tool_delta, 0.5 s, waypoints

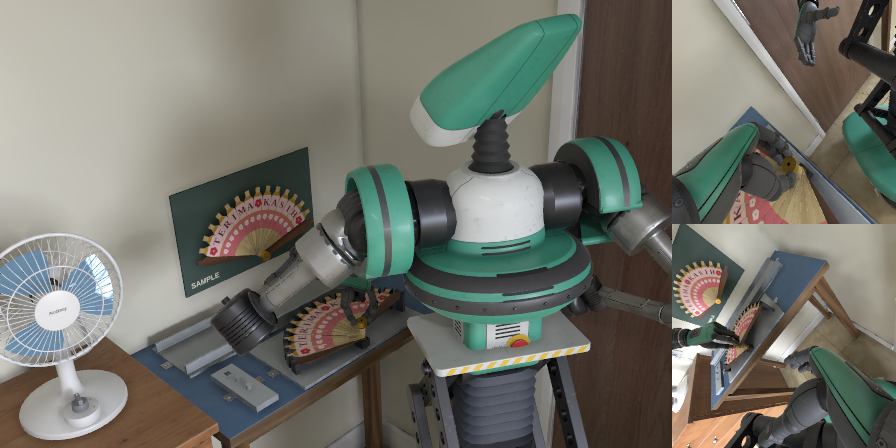R 289 907 1383, -91 23 -35, -19 52 83, 96, tips 15 -12 123, 21 106 124, 4 106 125, -13 107 122, -28 104 102. L 1 937 1490, 3 100 -2, -92 2 -39, 16, tips 16 -32 124, 24 -65 126, 6 -61 125, -10 -42 60, -22 -40 54. Base. Camera 1015, -2 42 91, 100 6 0

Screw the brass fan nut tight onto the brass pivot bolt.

R500500500i500500500r500500500 L501498500498503615485t502484495i498512497m500505498r500500497l501499497 B500500500
